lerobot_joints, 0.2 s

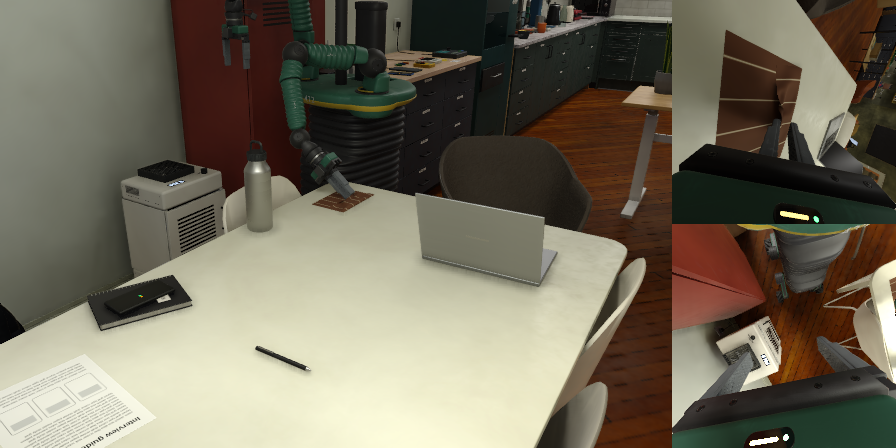R joints -6 0 -6 108 0 73 -1, 403 -202 398, 0 0 -100, 0 100 0, 110. L joints -26 76 -31 102 -33 31 55, 409 409 27, -15 77 -62, -13 61 78, 16. Torso joints 649. Base. Camera 1806 1739 739, -65 -65 -39, -71 71 0
{"right_j1.pos": -5.5, "right_j2.pos": -0.2, "right_j3.pos": -6.2, "right_j4.pos": 107.7, "right_j5.pos": -0.1, "right_j6.pos": 72.5, "right_j7.pos": -0.6, "right_grip.pos": 100, "left_j1.pos": -25.9, "left_j2.pos": 75.9, "left_j3.pos": -31.3, "left_j4.pos": 102.2, "left_j5.pos": -32.6, "left_j6.pos": 31.3, "left_j7.pos": 54.8, "left_grip.pos": 14, "t1.pos": 649.4, "forward.pos": 0.0, "left.pos": 0.0, "turn_left.pos": 0.0}

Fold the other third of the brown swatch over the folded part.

{"right_j1.pos": -5.5, "right_j2.pos": -0.2, "right_j3.pos": -6.2, "right_j4.pos": 107.7, "right_j5.pos": -0.1, "right_j6.pos": 72.5, "right_j7.pos": -0.6, "right_grip.pos": 100, "left_j1.pos": -25.9, "left_j2.pos": 75.5, "left_j3.pos": -31.4, "left_j4.pos": 102.5, "left_j5.pos": -32.7, "left_j6.pos": 31.3, "left_j7.pos": 54.6, "left_grip.pos": 14, "t1.pos": 649.4, "forward.pos": 0.0, "left.pos": -0.1, "turn_left.pos": 0.0}
